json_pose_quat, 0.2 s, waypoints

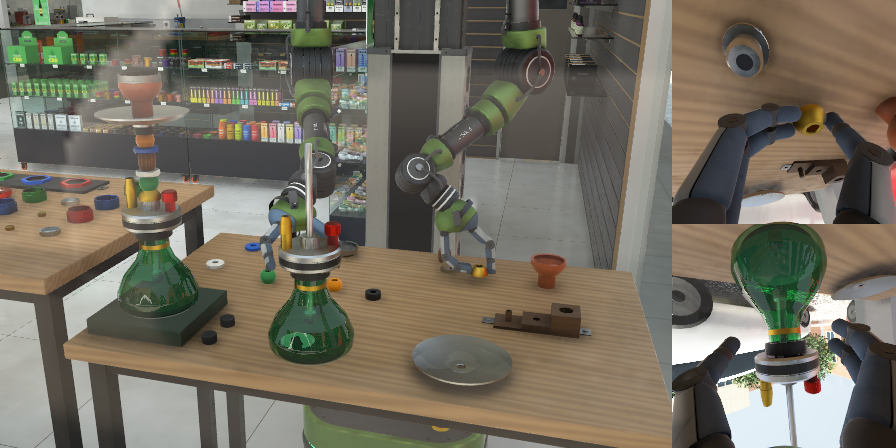R 574 -72 836, 76 45 -47, -51 86 0, 100, tips 0 -59 146, 12 59 146, -12 57 146. L 262 182 725, 19 24 -95, -21 96 20, 31, tips 0 54 147, 12 8 133, -12 6 136. Base. Camera 1652 321 1277, -91 -28 -31, -29 96 0
{"right": {"position": [0.574, -0.072, 0.836], "rotation": [0.499, -0.223, 0.826, 0.137], "gripper": 0.100, "thumb": [0.000, -0.059, 0.146], "index": [0.012, 0.059, 0.146], "middle": [-0.012, 0.057, 0.146]}, "left": {"position": [0.262, 0.182, 0.725], "rotation": [0.109, -0.095, 0.983, 0.111], "gripper": 0.031, "thumb": [0.000, 0.054, 0.147], "index": [0.012, 0.008, 0.133], "middle": [-0.012, 0.006, 0.136]}, "base": [0.000, 0.000, 0.000]}

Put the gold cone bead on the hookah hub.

{"right": {"middle": [-0.012, 0.058, 0.146]}, "left": {"position": [0.293, 0.162, 0.767], "rotation": [0.115, -0.068, 0.985, 0.108], "gripper": 0.016, "thumb": [0.000, 0.049, 0.147], "index": [0.012, 0.012, 0.130], "middle": [-0.012, 0.005, 0.137]}}
